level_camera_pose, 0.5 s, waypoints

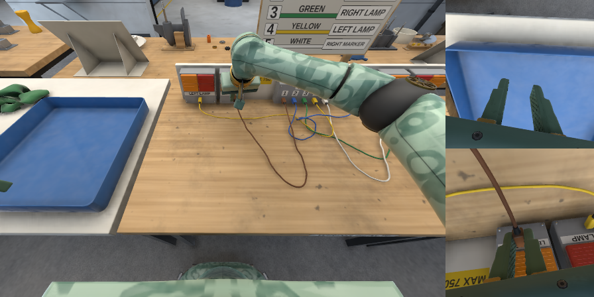R 44 339 483, -7 87 49, -99 0 -14, 13. L -472 299 132, 3 99 15, -98 0 19, 30. Base. Head 0 53. Camera 427, 0 80 60, 100 0 0
R511585371493587549401500486013 L382575283503599515402500519030 B500500500 E500500

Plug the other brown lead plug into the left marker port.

R510595376500587549400500499000
